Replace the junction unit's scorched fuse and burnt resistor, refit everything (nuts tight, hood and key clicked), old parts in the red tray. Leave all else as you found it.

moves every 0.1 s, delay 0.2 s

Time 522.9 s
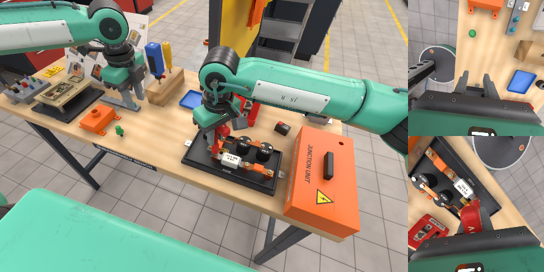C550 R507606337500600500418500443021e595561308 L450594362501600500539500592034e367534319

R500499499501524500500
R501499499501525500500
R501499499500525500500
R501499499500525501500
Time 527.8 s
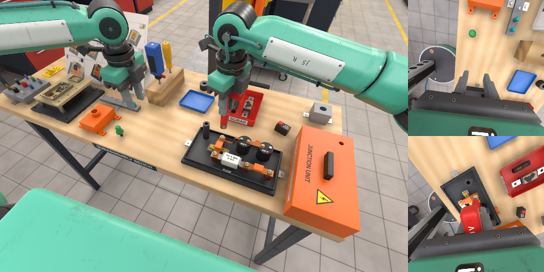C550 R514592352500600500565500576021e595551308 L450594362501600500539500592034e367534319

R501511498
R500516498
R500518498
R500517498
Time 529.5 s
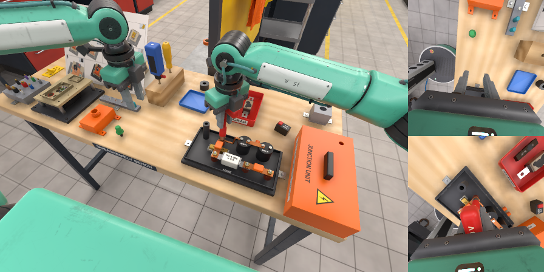C550 R514605352500600500592500540021e595559308 L450594362501600500539500592034e367534319

R500499498500559500500e497506501
R499499498500559500500
R500499498500560500500
R500499498500560500500
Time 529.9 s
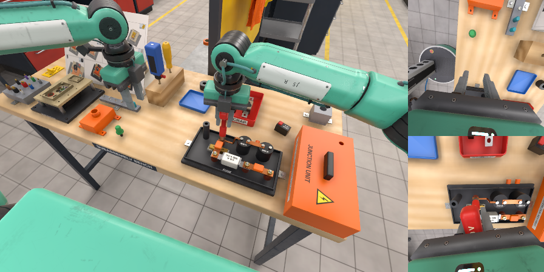C550 R513605351500600500594500466021e595559308 L450594361501600500539500592034e367534319

R500499499500559500500
R500499499500559500500
R500499499500560500500
R500499499500560501500
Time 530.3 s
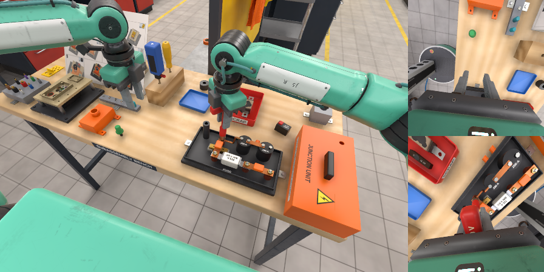C550 R513605352500600500535500406021e595560308 L450594361501600500539500592034e367534319

R500498499500559501500e498507500
R501498499500559501500
R501498499500559500500
R501499499500560500500
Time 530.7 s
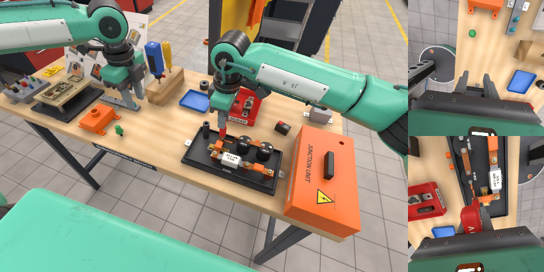C550 R513605352500600500442500419021e594563308 L450594361501600500539500592034e367534319

R501499499500560500500
R501499499500559501500
R501499499500559501500
R501499498500559501500
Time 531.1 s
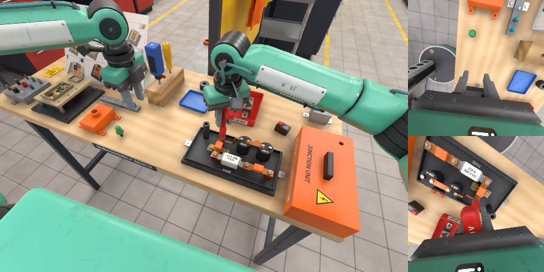C550 R513605352500600501402500482021e594564308 L450594361501600500539500592034e367534319

R501499498500560500500e501495500
R501499498500560500500
R501499498500559501500
R501498498500559501500
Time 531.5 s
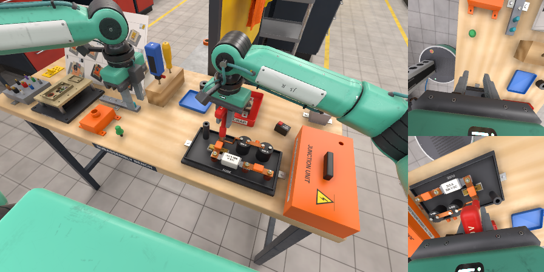C550 R514605352500600501422500563021e594565307 L450594361501600500539500592034e367534319

R501497498500556501500
R501493498500536500500
R500489498500509500500
R500490499500477500500
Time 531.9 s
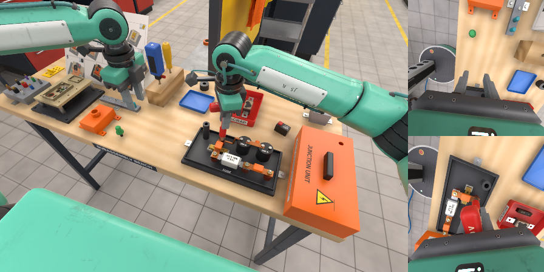C550 R514605352500600500496500600021e595566307 L450594361501600500539500592034e367534319

R501495499500453500500
R501499500500442500500
R500499500501440500500
R499499499501439500500
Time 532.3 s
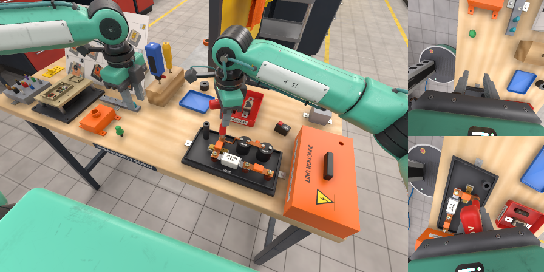C550 R514603352500600500473500596021e594564308 L450594362501600500539500592034e367534319

R499498498500439500500
R500498498500440500500
R500498499500440500500
R500499499500439500500
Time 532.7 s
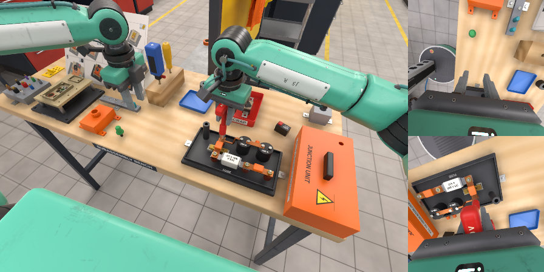C550 R513603352500600500405500530021e595561308 L450594362501600500539500592034e367534319

R500499498500439500500
R500499497500439501500
R500498497500439501500
R500498497500439500500
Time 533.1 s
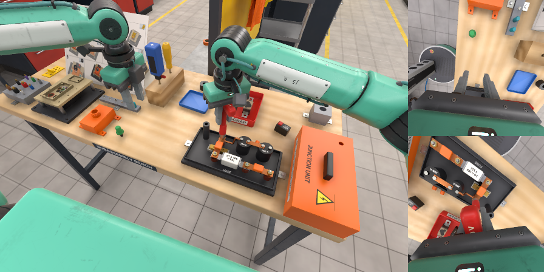C550 R513603352500600500411500455021e595560308 L450594361501600500539500592034e367534319

R500498498500439500500
R501499498500439500500
R502499498500439500500
R502499497500439500500e500501500
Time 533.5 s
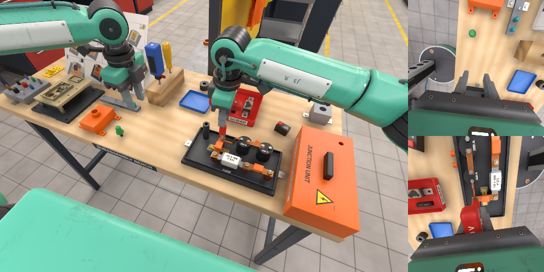C550 R513603352499600500479500402021e595558308 L450594362501600500539500592034e367534319

R501498497500440500500
R501498498500440500500
R501498499500439500500
R502499498500439500500
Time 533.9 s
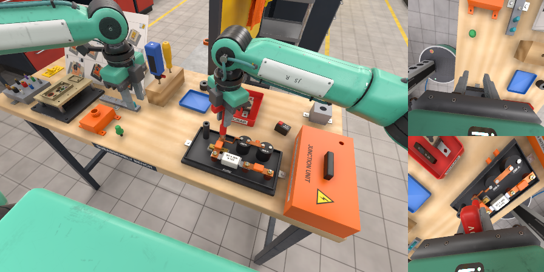C550 R513602351500600500563500422021e595558308 L450594361501600500539500592034e367534319

R502499498500439500500
R502498499500439500500
R501499499500443500500
R501501499500464500500
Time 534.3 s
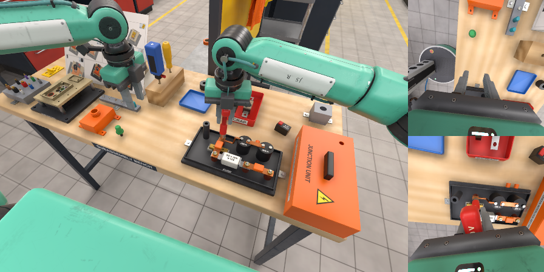C550 R514602351500600500600500500021e596557308 L450594362501600500539500592034e367534319

R501503499500486500500
R501505499
R501506498
hold
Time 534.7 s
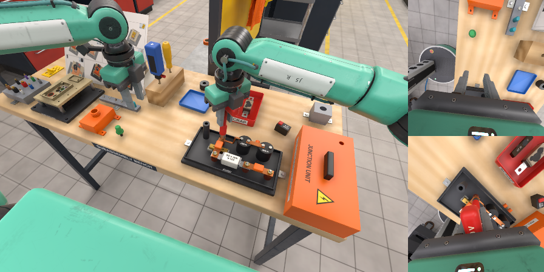C550 R514603352500600500585500552021e596557308 L450594362501600500539500592034e367534319

hold
hold
hold
R500499498500524500500
R499499498500549500500
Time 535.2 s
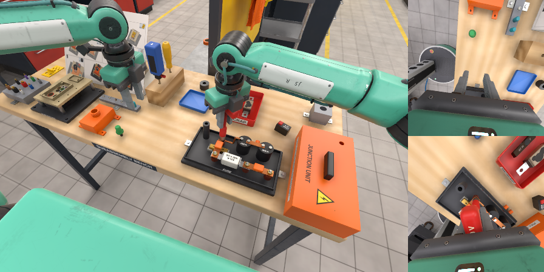C550 R514605351500600500585500552021e596558307 L450594361501600500539500592034e367534319

R499499498500560500500
R499499498500561500500e496508501
R499499498500561500500
R500499499500561501500
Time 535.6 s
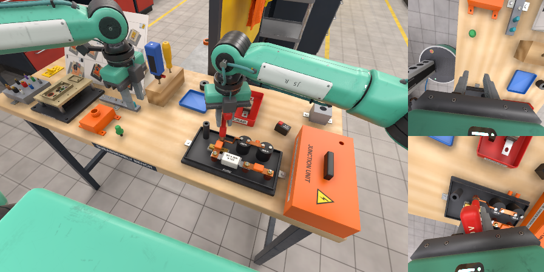C550 R514605351500600500600500498021e595558308 L450594361501600500539500592034e367534319

R500499499500561501500
R500499499500561501500
R499499499500561500500
R500499499500561500500
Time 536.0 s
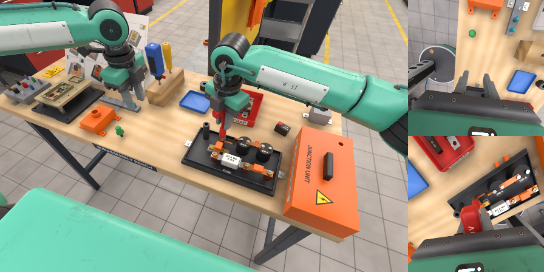C550 R513606352500600500561500421021e595561308 L450595361501600500539500592034e367534319

R500499499500561500500
R500498499500561501500
R500498499500560501500
R501498499500560501500
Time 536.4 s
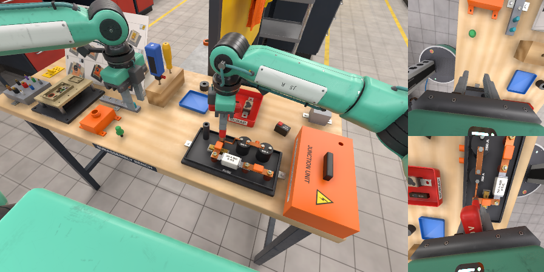C550 R513606352500600500477500403021e594562308 L450595361501600500539500592034e367534319

R501499499500561500500
R501499499500561500500
R501499499500561500500
R501499499500561501500
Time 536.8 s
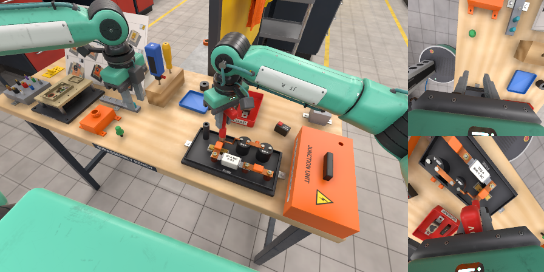C550 R513606352500600500410500456021e594564308 L450595361501600500539500592034e367534319

R501499499500561501500
R501498498500561501500
R501498498501561500500
R501499498501561500500
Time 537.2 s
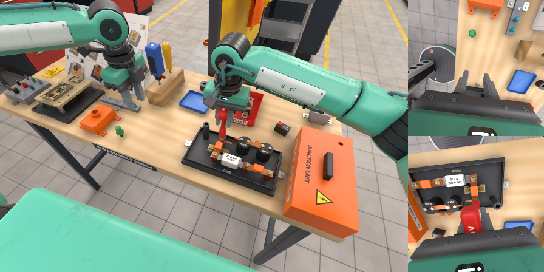C550 R514606353500600500409500542021e594566308 L450595362501600500539500592034e367534319

R501499498500561500500
R501498498500557501500
R501493498500536501500
R500488498500510501500e500487502
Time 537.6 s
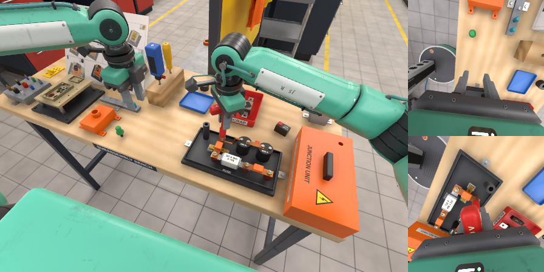C550 R514606352500600500476500597021e594568307 L450595362501600500539500592034e367534319

R500490499500478500500e502479502
R500495500501453500500
R501498500500441500500
R500499499500439500500
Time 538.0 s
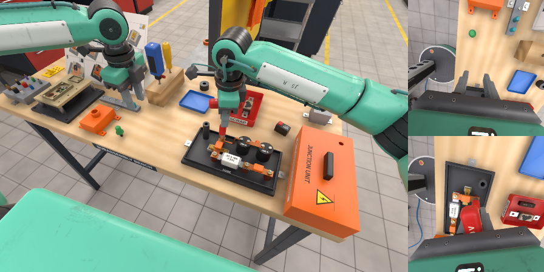C550 R514603352500600500494500600021e594563308 L450594361501600500539500592034e367534319

R500499499500439500500
R500499499501440500500
R500498499500440500500
R499498498500439500500
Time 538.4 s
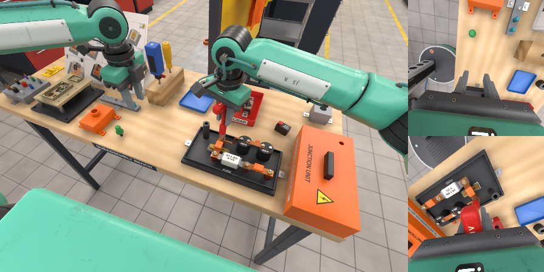C550 R513603352500600500420500559021e595561308 L450594362501600500539500592034e367534319

R499499498500439501500
R500499498500439501500
R500498498500439500500
R500498498500439500500
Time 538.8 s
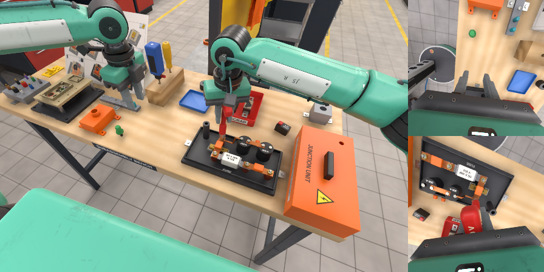C550 R513603352499600500403499475021e595559308 L450594361501600500539500592034e367534319

R500499497500439500500
R501499497500439500500
R501498497500439500500
R501498498500440500500
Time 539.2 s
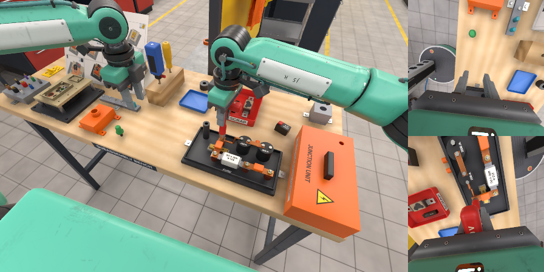C550 R513603352499600500458499409021e595558308 L450594361501600500539500592034e367534319

R501499498500440500500
R502499498500439500500
R502498498500439500500
R502498498500439500500
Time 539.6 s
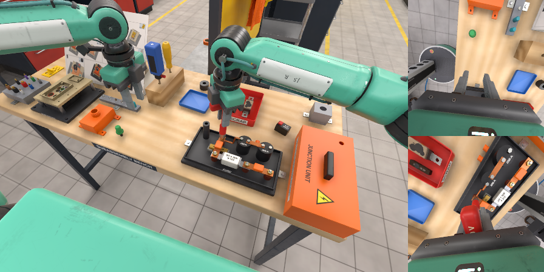C550 R513603352500600500544500410021e595557308 L450594362501600500539500592034e367534319

R501499498500439500500
R501499498500439500500
R502498499500439500500e500502500
R502499499500443500500
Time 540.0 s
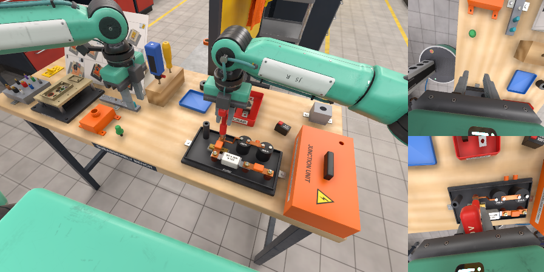C550 R513602351500600500598500478021e595556308 L450594362501600500539500592034e367534319

R501501499500464500500
R501503499500486499500
R501505498
R500505498
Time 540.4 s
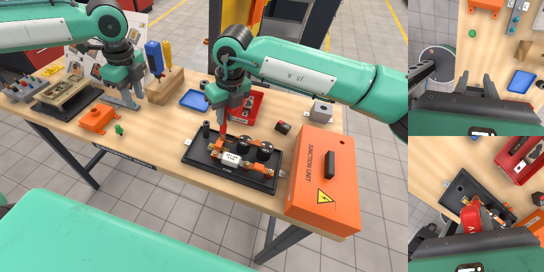C550 R514602352500600500587500550021e596556307 L450593362501600500539500592034e367533319

R501503499
R501501499
R501499498500500501500
hold
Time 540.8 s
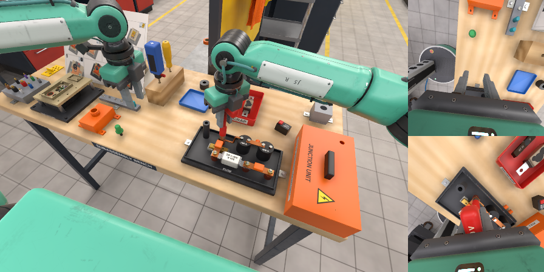C550 R514604352501600500585500552021e595557308 L450593362501600500539500592034e367533319

R500498498500504500500
R500499498500524500500
R500499498500547500500
R500499498500559500500
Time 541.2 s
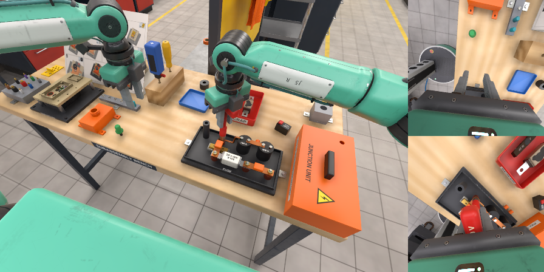C550 R514605352500600500586500550021e596557307 L450593361501600500539500592034e367533319

R499499498500561500500
R499499498500560500500
R499499498500560500500
R500499499500561501500
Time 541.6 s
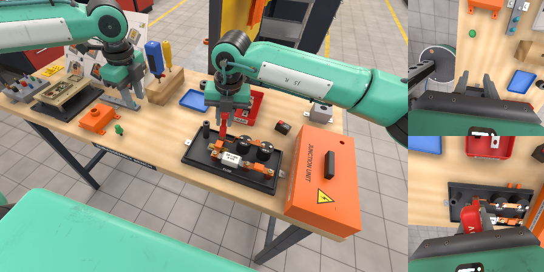C550 R513605351500600500597500476021e595557308 L450593361501600500539500592034e367533319

R500499499500561501500
R500499499500561500500
R500499499500561500500
R500499499500561500500
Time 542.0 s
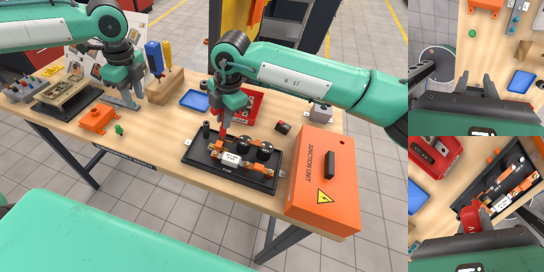C550 R513605352500600500543500410021e595558308 L450593361501600500539500592034e367533319

R500498499500561501500
R500498499500561501500
R501498499500561501500
R501498499500561500500
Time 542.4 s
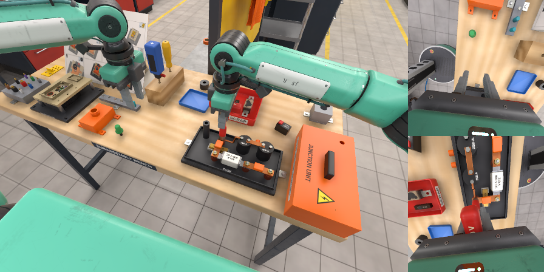C550 R513605352500600500457500410021e595558308 L450593361501600500539500592034e367533319

R501498499500561500500
R501498499500561500500
R501498499500561501500
R501499499500561501500e499507500
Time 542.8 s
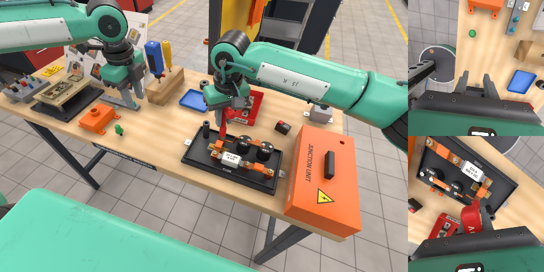C550 R513605352500600500403500477021e595559308 L450593361501600500539500592034e367533319

R501499498500561500500
R501499498500561500500
R501499498500561500500
R501499498500561501500
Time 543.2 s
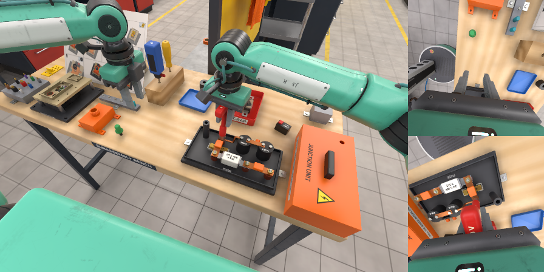C550 R514605352500600500421500561021e595561308 L450593361501600500539500592034e367533319

R501498498501556501500
R501493498501536500500
R500488498500510500500
R500490499500478500500
